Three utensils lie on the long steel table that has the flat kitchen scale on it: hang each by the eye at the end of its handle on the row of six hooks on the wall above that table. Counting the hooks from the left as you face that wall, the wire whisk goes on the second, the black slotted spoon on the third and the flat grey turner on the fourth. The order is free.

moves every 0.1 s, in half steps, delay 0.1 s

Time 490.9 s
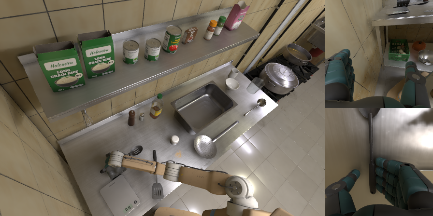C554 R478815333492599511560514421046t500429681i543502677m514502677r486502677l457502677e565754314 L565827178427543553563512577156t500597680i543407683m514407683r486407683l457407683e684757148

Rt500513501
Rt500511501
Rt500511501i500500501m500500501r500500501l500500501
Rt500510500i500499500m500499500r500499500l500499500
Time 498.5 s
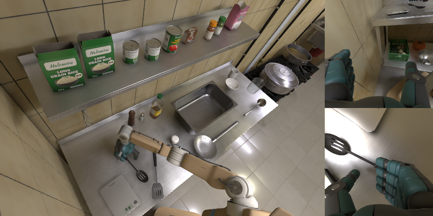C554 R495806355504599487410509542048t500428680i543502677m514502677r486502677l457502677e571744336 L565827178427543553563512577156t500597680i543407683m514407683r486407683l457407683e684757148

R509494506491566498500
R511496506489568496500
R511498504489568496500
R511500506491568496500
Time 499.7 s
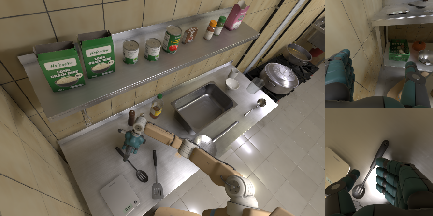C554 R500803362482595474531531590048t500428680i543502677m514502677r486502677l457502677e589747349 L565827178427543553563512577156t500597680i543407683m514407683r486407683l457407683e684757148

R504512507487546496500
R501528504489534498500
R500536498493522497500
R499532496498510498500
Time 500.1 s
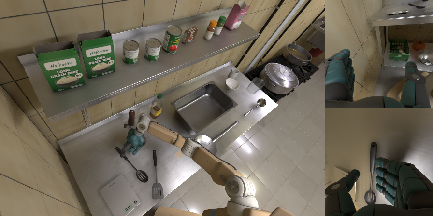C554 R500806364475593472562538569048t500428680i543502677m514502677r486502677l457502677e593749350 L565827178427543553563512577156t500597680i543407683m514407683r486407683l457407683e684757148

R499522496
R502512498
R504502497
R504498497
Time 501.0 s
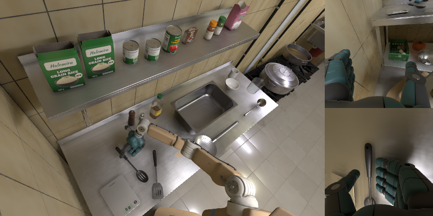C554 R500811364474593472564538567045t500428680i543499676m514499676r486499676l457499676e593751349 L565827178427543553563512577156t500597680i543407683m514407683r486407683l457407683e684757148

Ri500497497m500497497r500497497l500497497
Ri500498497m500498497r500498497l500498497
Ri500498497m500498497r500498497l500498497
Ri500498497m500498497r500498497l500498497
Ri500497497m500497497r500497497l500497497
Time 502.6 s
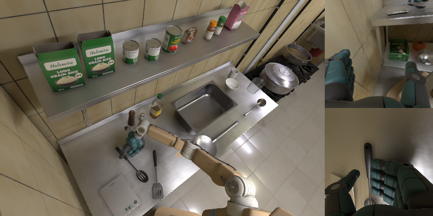C554 R500813363474593473564538567036t500428680i543489666m514489666r486489666l457489666e593751348 L565827178427543553563512577156t500597680i543407683m514407683r486407683l457407683e684757148

R500504492
R500504492
R499506494
R499508496
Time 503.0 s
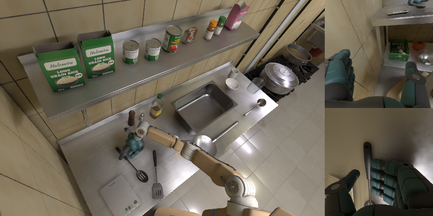C554 R500816361474593473565537567036t500428680i543489666m514489666r486489666l457489666e592753346 L565827178427543553563512577156t500597680i543407683m514407683r486407683l457407683e684757148

R497506496
R499506494
R499506494
R499506494
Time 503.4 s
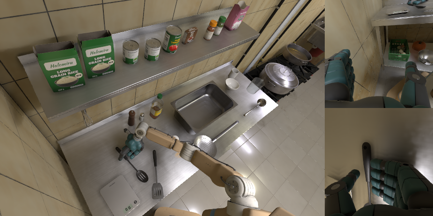C554 R499818361474593473565537567036t500428680i543489666m514489666r486489666l457489666e591753345 L565827178427543553563512577156t500597680i543407683m514407683r486407683l457407683e684757148

R499504494
R499504494
R499506496i500500501m500500501r500500501l500500501
R502496498
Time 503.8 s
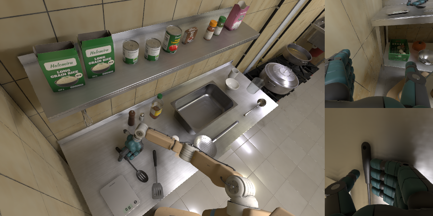C554 R498820360474593474565537567036t500428680i543489665m514489665r486489665l457489665e591754345 L565827178427543553563512577156t500597680i543407683m514407683r486407683l457407683e684757148

Ri500502502m500502502r500502502l500502502
Ri500502502m500502502r500502502l500502502
Ri500503502m500503502r500503502l500503502
hold
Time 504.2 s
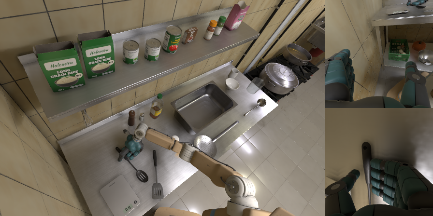C554 R498819360474593473565537567037t500428680i543490667m514490667r486490667l457490667e591754345 L565827178427543553563512577156t500597680i543407683m514407683r486407683l457407683e684757148

hold
R504502499500500500500
R504504501i500501500m500501500r500501500l500501500
hold
Ri500500499m500500499r500500499l500500499
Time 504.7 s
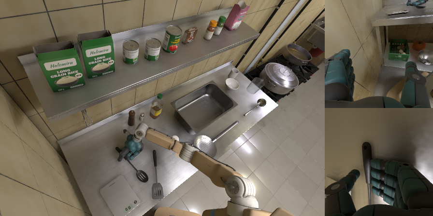C554 R498819360474593473564537567036t500428680i543490666m514490666r486490666l457490666e591754345 L565827178427543553563512577156t500597680i543407683m514407683r486407683l457407683e684757148

Ri500500501m500500501r500500501l500500501
hold
Rt500511501i500501502m500501502r500501502l500501502
Rt500513501i500502502m500502502r500502502l500502502
Rt500513501i500503503m500503503r500503503l500503503
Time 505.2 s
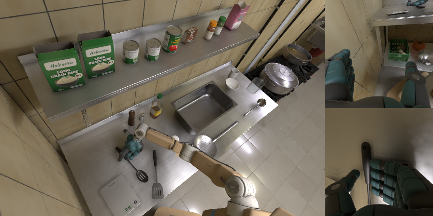C554 R498820360474593473564537567034t500429680i543488665m514488665r486488665l457488665e591754345 L565827178427543553563512577156t500597680i543407683m514407683r486407683l457407683e684757148

Rt500513500i500504503m500504503r500504503l500504503
Rt500513500i500505503m500505503r500505503l500505503
Rt500513500
Rt500513499i500504502m500504502r500504502l500504502
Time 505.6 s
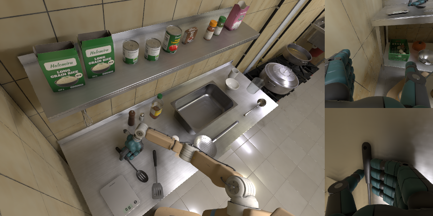C554 R498819360474593473564538567019t500445681i543490667m514490667r486490667l457490667e591754345 L565827178427543553563512577156t500597680i543407683m514407683r486407683l457407683e684757148

Rt500513499i500503501m500503501r500503501l500503501
Rt500513498i500501500m500501500r500501500l500501500
Rt500513499i500499500m500499500r500499500l500499500
Rt500513498i500497499m500497499r500497499l500497499
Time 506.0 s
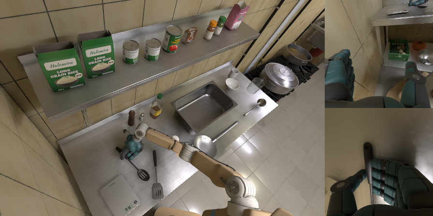C554 R498819360474593473564538567014t500452681i543492667m514492667r486492667l457492667e591754345 L565827178427543553563512577156t500597680i543407683m514407683r486407683l457407683e684757148

Ri500496499m500496499r500496499l500496499
hold
Rt500511499i500496499m500496499r500496499l500496499
R504500499507500493500
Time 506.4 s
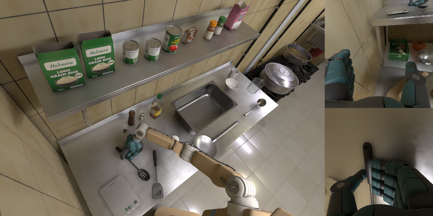C554 R498819360474593473564538567013t500451681i543490667m514490667r486490667l457490667e591754345 L565827178427543553563512577156t500597680i543407683m514407683r486407683l457407683e684757148

R504494497514500487500
R501488496520500480500i500500499m500500499r500500499l500500499
R501484496526500475500i500501499m500501499r500501499l500501499
R501484496529500472500t500509499i500502499m500502499r500502499l500502499
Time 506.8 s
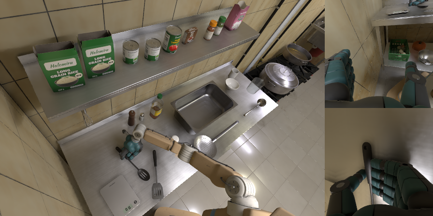C554 R498818360481596480567528569013t500450681i543490667m514490667r486490667l457490667e587753343 L565827178427543553563512577156t500597680i543407683m514407683r486407683l457407683e684757148

R501484496527502472500t500509499
R504486499524502475500i500499498m500499498r500499498l500499498
R506490501520500480500i500496497m500496497r500496497l500496497
R506494499513500485500i500495498m500495498r500495498l500495498
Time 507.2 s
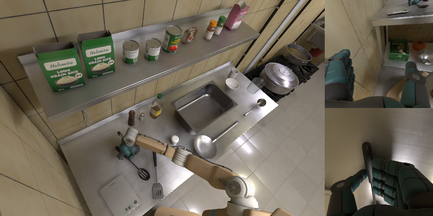C554 R497814360498600498570503572013t500453680i543492666m514492666r486492666l457492666e577751336 L565827178427543553563512577156t500597680i543407683m514407683r486407683l457407683e684757148

R506496499508502490500t500507500i500497500m500497500r500497500l500497500
Ri500497500m500497500r500497500l500497500
R506500499504500497500i500497500m500497500r500497500l500497500
Ri500497499m500497499r500497499l500497499
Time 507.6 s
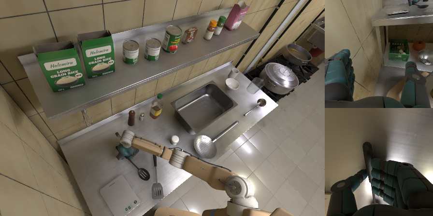C554 R498813360504600504570494571011t500453681i543490667m514490667r486490667l457490667e574750333 L565827178427543553563512577156t500597680i543407683m514407683r486407683l457407683e684757148

Rt500508499i500497498m500497498r500497498l500497498
Ri500498498m500498498r500498498l500498498
Ri500500498m500500498r500500498l500500498
R506502499
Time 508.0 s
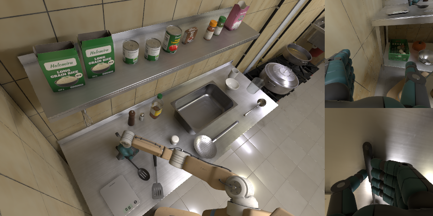C554 R498813360504600504570494571011t500453681i543489667m514489667r486489667l457489667e574750333 L565827178427543553563512577156t500597680i543407683m514407683r486407683l457407683e684757148

R506506499
R506510499i500499499m500499499r500499499l500499499
R502496500500500500500i500498499m500498499r500498499l500498499
R504496499502500498500t500505500i500497499m500497499r500497499l500497499
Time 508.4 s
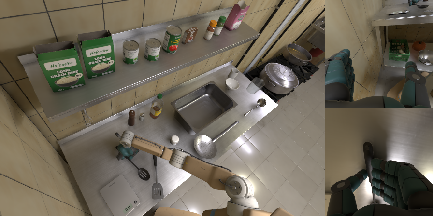C554 R497813360504600504570495572011t500454680i543491667m514491667r486491667l457491667e574750333 L565827178427543553563512577156t500597680i543407683m514407683r486407683l457407683e684757148

Ri500496498m500496498r500496498l500496498
R504496497i500495497m500495497r500495497l500495497
hold
Ri500496497m500496497r500496497l500496497
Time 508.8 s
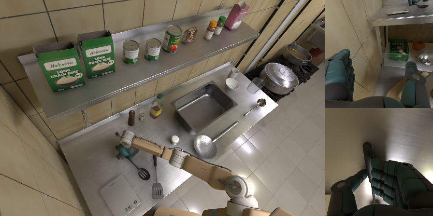C554 R498813360504600505570494572011t500453681i543489666m514489666r486489666l457489666e574750333 L565827178427543553563512577156t500597680i543407683m514407683r486407683l457407683e684757148

Rt500490500i500497497m500497497r500497497l500497497
R504498497502500498500t500487500i500498497m500498497r500498497l500498497
Rt500487500i500500498m500499498r500499498l500500498
Rt500487500i500502501m500502501r500502501l500502501
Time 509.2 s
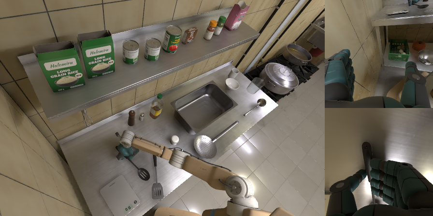C554 R498812360505600505570493572015t500446681i543487664m514487664r486487664l457487664e573750333 L565827178427543553563512577156t500597680i543407683m514407683r486407683l457407683e684757148

Rt500487499i500502502m500502502r500502502l500502502
Rt500487499i500502502m500502502r500502502l500502502
Rt500487498
Rt500487498
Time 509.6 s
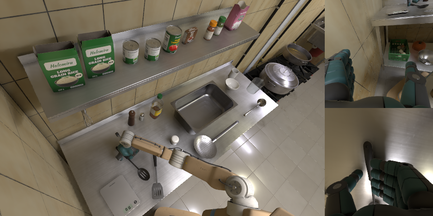C554 R498813360505600505570493572027t500436680i543489665m514489665r486489665l457489665e573750333 L565827178427543553563512577156t500597680i543407683m514407683r486407683l457407683e684757148

Rt500488499
hold
Rt500497501
Rt500502502
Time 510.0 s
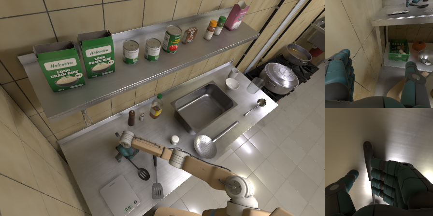C554 R498813360505600505570493572040t500423679i543489666m514489666r486489666l457489666e573750333 L565827178427543553563512577156t500597680i543407683m514407683r486407683l457407683e684757148

Rt500507503
R502494498t500510503
R504484499t500513502
R504470499
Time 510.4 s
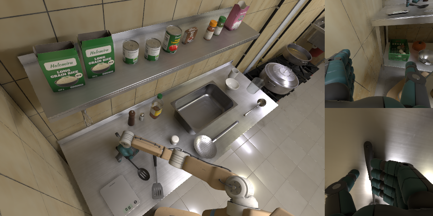C554 R498812360505600505570493572036t500427682i543489666m514489666r486489666l457489666e573750333 L565827178427543553563512577156t500597680i543407683m514407683r486407683l457407683e684757148

R502462498t500504499
R501460496t500497499
R501470496t500495499
R502480498t500495499
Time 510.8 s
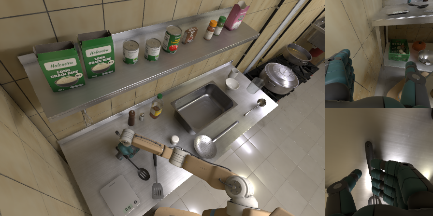C554 R498805360505600505570493571031t500433682i543489666m514489666r486489666l457489666e574749334 L565827178427543553563512577156t500597680i543407683m514407683r486407683l457407683e684757148

hold
R502494498
hold
hold
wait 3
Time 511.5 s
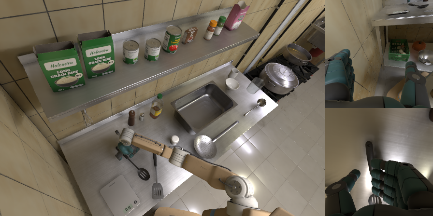C554 R498804360505600505570492571035t500429681i543489666m514489666r486489666l457489666e573748334 L565827178427543553563512577156t500597680i543407683m514407683r486407683l457407683e684757148

R502494498
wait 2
R504496497
hold
R506502499495500505500
R507506503488500513500
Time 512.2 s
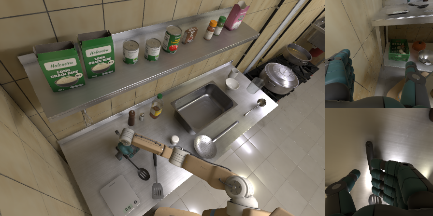C554 R498804360505600505570493572035t500429681i543489666m514489666r486489666l457489666e574749335 L565827178427543553563512577156t500597680i543407683m514407683r486407683l457407683e684757148

R510514508482500520500
R512518508476500523500
R514518507472500526500
R512516508474500525500
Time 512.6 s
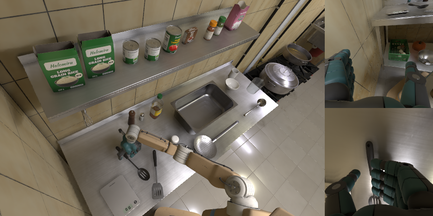C554 R499807361493600493569510571035t500429681i543489666m514489666r486489666l457489666e582751341 L565827178427543553563512577156t500597680i543407683m514407683r486407683l457407683e684757148

R512514508478500523500
R509510504481500518500
R506506501488500513500
R504502501494500509500
